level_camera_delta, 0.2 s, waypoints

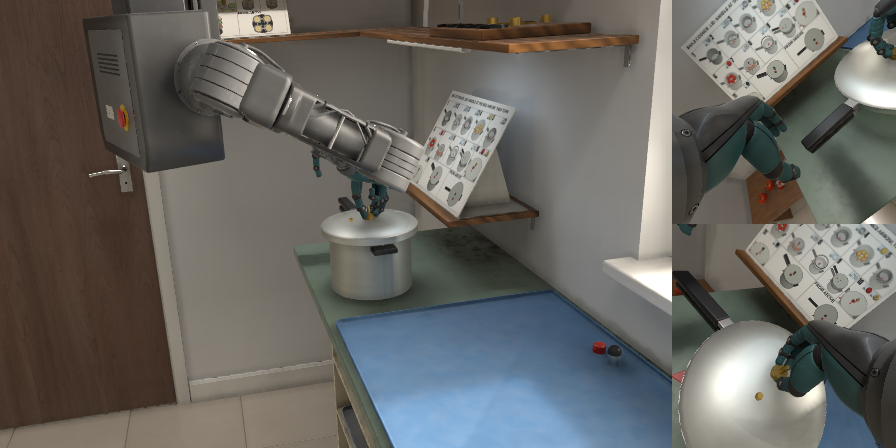R 55 488 1601, -1 100 0, 84 1 55, 16, tips 10 31 123, 24 60 124, 7 63 124, -10 42 57. L -36 442 1866, 1 100 1, -100 1 -4, 60, tips 15 -9 124, 21 -84 125, 4 -84 125, -12 -85 122. Base. Camera 687, -2 31 95, 100 6 0

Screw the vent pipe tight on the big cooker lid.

R500503499499522500484t511527489i497489496m499488495r500500499 L500500500500500500499t500500500i500499500m500500500r500500499 B500500500
